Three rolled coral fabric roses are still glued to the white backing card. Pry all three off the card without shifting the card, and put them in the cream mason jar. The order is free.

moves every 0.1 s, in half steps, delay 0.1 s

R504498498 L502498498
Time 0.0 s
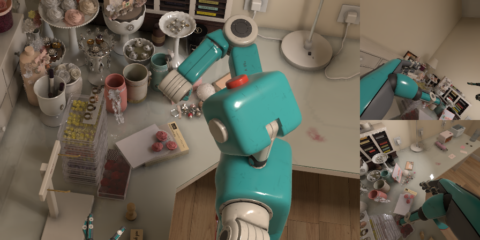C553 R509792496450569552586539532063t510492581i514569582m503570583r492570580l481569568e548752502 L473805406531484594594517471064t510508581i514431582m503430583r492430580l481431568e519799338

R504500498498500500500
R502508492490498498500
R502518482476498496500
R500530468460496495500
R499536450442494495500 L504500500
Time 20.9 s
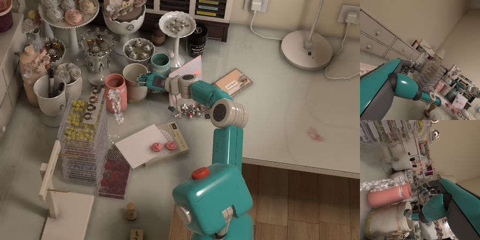C553 R492862553455579542413451500042t510505582i513557583m503557583r492558581l482559572e551825499 L473858406531484594594517471064t510508581i514431582m503430583r492430580l481431568e514866328

R517510460508466486500
R515512460508464486500
R515514460508464486500
R515516462508466486500
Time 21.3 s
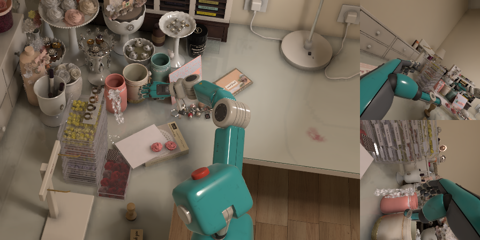C553 R495864544453581535412461474042t510505582i513557583m503557583r492558581l482559572e552822498 L473858406531484594594517471064t510508581i514431582m503430583r492430580l481431568e514866328

R515516462508466486500
R515518462510466486500
R514520464510464486500
R514522464508464486500
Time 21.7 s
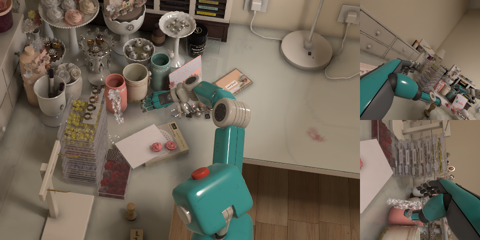C553 R497868537454584529418472450042t510505582i513557583m503557583r492558581l482559572e552821497 L473858406531484594594517471064t510508581i514431582m503430583r492430580l481431568e514866328

R514522464508466486500
R515522462508466484500
R515520462508466484500
R512520464508466486500
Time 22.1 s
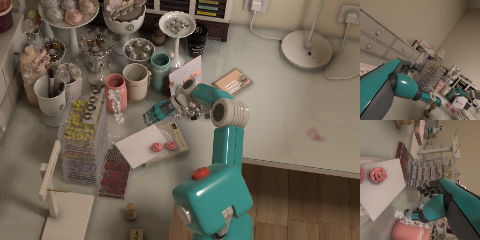C553 R500873529456587523431484429042t510505582i513557583m503557583r492558581l482559572e551821497 L473858406531484594594517471064t510508581i514431582m503430583r492430580l481431568e514866328

R512522464508464486500
R514522464508466486500
R512518466508470488500
R510514472506476490500
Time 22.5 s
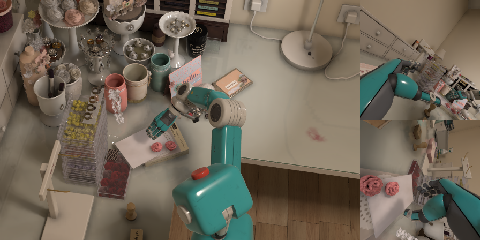C553 R502878523460590518448494415042t510505582i513557583m503557583r492558581l482559572e549820497 L473858406531484594594517471064t510508581i514431582m503430583r492430580l481431568e514866328

R506508484502486494500
hold
hold
R500514500t500498500i500502500m500502500r500501500l500501500
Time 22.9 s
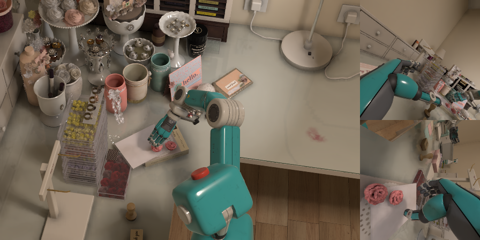C553 R504880518463592515460499408042t510505582i513557583m503557583r492558581l482559572e548819496 L473858406531484594594517471064t510508581i514431582m503430583r492430580l481431568e514866328

R498530500t500494500i500506500m500506500r500505500l500505498
R498536500
R498534500
R500528500502500502500
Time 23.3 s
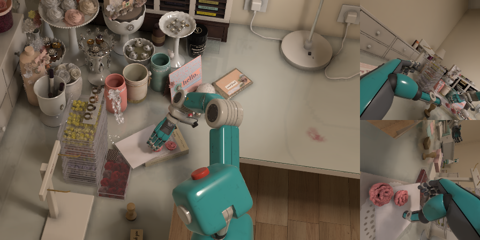C553 R503885519463592515460499408051t509501582i513561583m502561583r492561581l482562571e547822498 L473858406531484594594517471064t510508581i514431582m503430583r492430580l481431568e514866328

R500524500
R502520498
R502518498
R502510498
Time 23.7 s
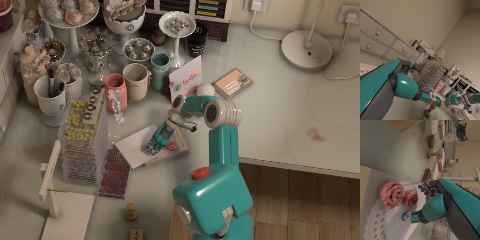C553 R503891519462591516460499408053t509499582i513562583m502563583r492563581l482563571e547826500 L473858406531484594594517471064t510508581i514431582m503430583r492430580l481431568e514866328

hold
hold
R500498498t500506500i500495500m500495500r500496500l500496501
R498498496l500495501
Rt500506500i500495500m500495500l500495501
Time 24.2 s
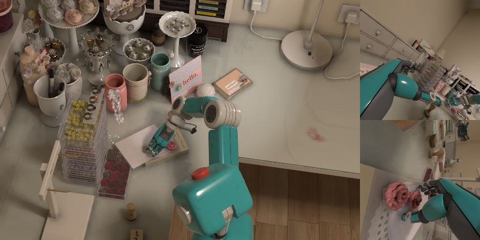C553 R503893519462591516460499408052t510500582i513562583m502562583r492562581l482562571e547827501 L473858406531484594594517471064t510508581i514431582m503430583r492430580l481431568e514866328

Rt500506500i500495500m500495500r500496500l499496500
Rt500505500i500495500m500495500r500496500l499498499
Rt500505500i500495500m500495500r500496500
Rt500505500i500495500m500495500r500495500
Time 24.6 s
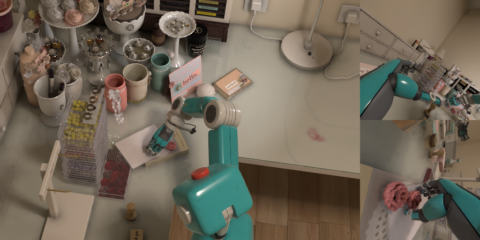C553 R502893519462591516460499408038t510507582i513555583m503555583r492557581l482554573e547827501 L473858406531484594594517471064t510508581i514431582m503430583r492430580l481431568e514866328

Rt500504500i500495500m500495500r500495500l500498499
Rt500499500i500495500m500495500r500495500l500495500
Rt501504500i500499500m500499500r500494500
Rt501511499i500497500l500496500
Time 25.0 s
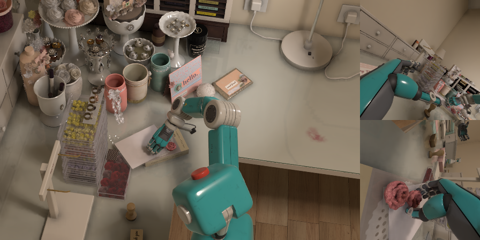C553 R502893519462591516460499408032t510509582i513550583m503551583r492551581l482552572e547827501 L473858406531484594594517471064t510508581i514431582m503430583r492430580l481431568e514866328

R502498498500500498500i500499500
R502498498498500492500t500511498i500495499m500497499r500497500l500498500
R500496500496500488500i500493499m500495499l500498500
R498496500496500484500t500507499i500492499m500494499l500498500
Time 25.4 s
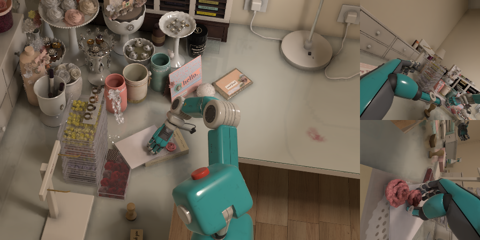C553 R502893519464592515460500408029t510513582i513552583m502552583r492546581l482548572e546827501 L473858406531484594594517471064t510508581i514431582m503430583r492430580l481431568e514866328

R498494498496500480500
R500494498494500480500
R500494498494500482500t501509498i500495499m500497499
R500484498
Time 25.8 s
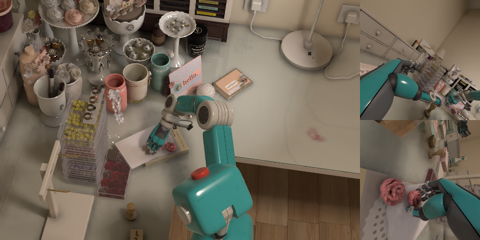C553 R502892519477597512460502408027t510512582i514549583m502550583r492545581l482546572e541827500 L473858406531484594594517471064t510508581i514431582m503430583r492430580l481431568e514866328

R502474498
R504462498500500500500
R502458498
R502472498
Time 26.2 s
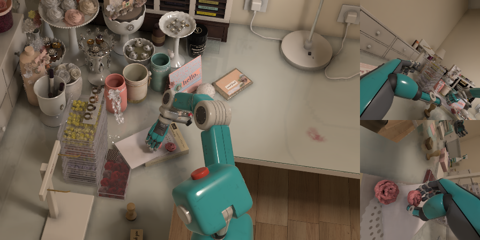C553 R502887519481598511460502408026t510513582i514549583m502550582r492545581l482546572e540824499 L473858406531484594594517471064t510508581i514431582m503430583r492430580l481431568e514866328

R502488498
hold
hold
R498490508498512504500
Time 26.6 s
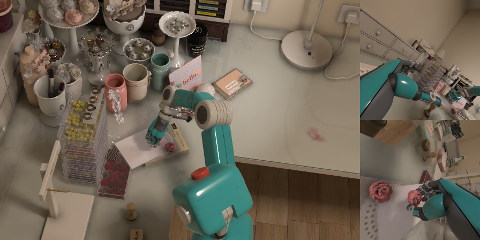C553 R502884519481598511460502408026t510514582i514549583m502550582r492545581l482546572e540822498 L473858406531484594594517471064t510508581i514431582m503430583r492430580l481431568e514866328

R496482520498524510500
R494478528496532514500t500508499i500494499m501497500r500499500l500499500
R494476530496536514500
R492474532496536516500
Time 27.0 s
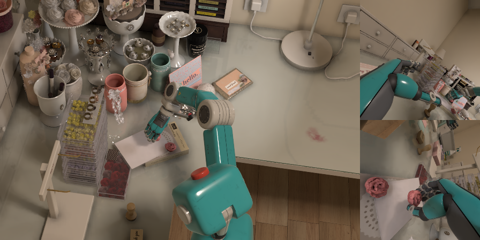C553 R501881523477597512447498415026t510514582i514549583m503549582r492545581l482546572e542823498 L473858406531484594594517471064t510508581i514431582m503430583r492430580l481431568e514866328

R492474532496536516500
R492476532496536514500
R494476530496536514500
R494474530496536516500
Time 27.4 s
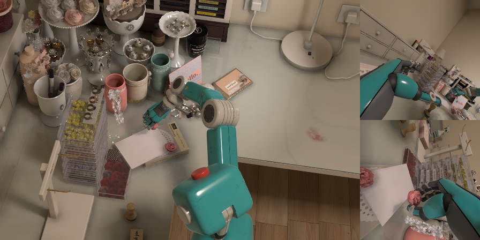C553 R498876530471594515428489432025t509514582i514548583m503549583r492544581l482545572e545823499 L473858406531484594594517471064t510508581i514431582m503430583r492430580l481431568e514866328

R492474530496536516500
R492476530496536516500
R492478530498536514500
R492480530496536514500
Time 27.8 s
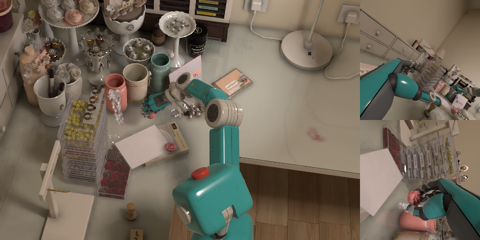C553 R496871537465591521414478453025t509514582i514548583m503549583r492544581l482545572e548823499 L473858406531484594594517471064t510508581i514431582m503430583r492430580l481431568e514866328

R492480532496536516500
R492482532496536516500
R492482532496536514500
R490484532496536514500
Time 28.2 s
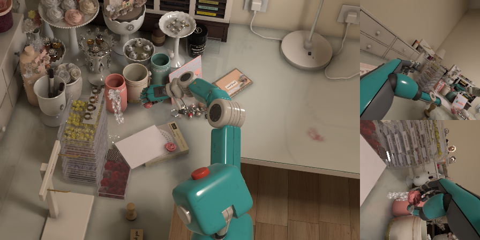C553 R494867544462588527408467478025t509514582i514548583m503549583r492544581l482545572e549824499 L473858406531484594594517471064t510508581i514431582m503430583r492430580l481431568e514866328

R490486534496536516500
R490488534496536516500t502508499i500495499m499497499
R492490534496536514500
R490492534498536514500
